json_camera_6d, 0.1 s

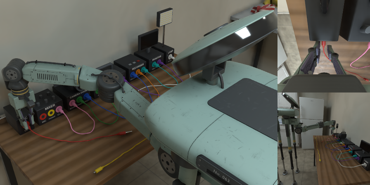R -459 121 1315, 0 83 55, 72 -38 58, 22. Base. Camera 905, 0 -83 -55
{"arm": {"position": [-0.459, 0.121, 1.315], "rotation": [-0.696, -0.399, 0.597, 0.718, -0.382, 0.583], "gripper": 0.022}, "base": [0.000, 0.000, 0.000]}

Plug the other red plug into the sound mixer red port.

{"arm": {"position": [-0.435, 0.105, 1.295], "rotation": [-0.611, -0.440, 0.659, 0.792, -0.334, 0.511], "gripper": 0.034}, "base": [0.000, 0.000, 0.000]}
